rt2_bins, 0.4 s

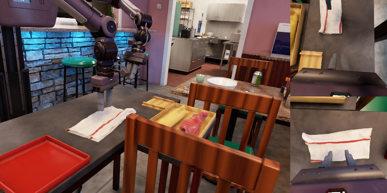R 466 56 69, 0 0 -100, 13 -99 0, 40. L 399 316 126, 1 -42 -91, -100 -1 0, 13. Base. Camera 964 -519 379, -46 82 -33, 85 51 8

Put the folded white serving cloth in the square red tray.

0 127 128 109 128 128 127 162 128 128 128 128 128 128 225 128 128 128
